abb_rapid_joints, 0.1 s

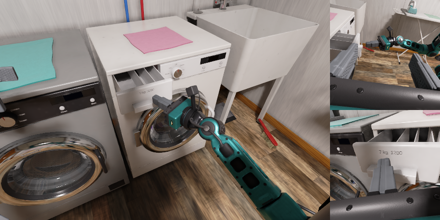R joints -4 17 -1 108 -119 23 -45, 533 -211 807, 93 37 -6, 37 -93 5, 0. L joints 41 25 -10 88 112 -90 125, 481 116 991, -7 -99 -13, -100 7 1, 94. Torso joints 94. Camera 115 -37 1175, 66 -33 -67, -44 -90 0
T_ROB_R: MoveAbsJ [-3.8,16.5,-0.7,108.2,-119.5,23.0,-45.4], vmax, fine, tool0;
T_ROB_R: g_MoveTo 0.0;
T_ROB_L: MoveAbsJ [40.9,25.5,-9.6,88.2,111.9,-89.7,125.4], vmax, fine, tool0;
T_ROB_L: g_MoveTo 94.0;
Set_torso [94.4];

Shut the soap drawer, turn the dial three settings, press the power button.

T_ROB_R: MoveAbsJ [4.0,18.4,-5.9,98.8,-113.1,20.4,-50.1], vmax, fine, tool0;
T_ROB_R: g_MoveTo 0.1;
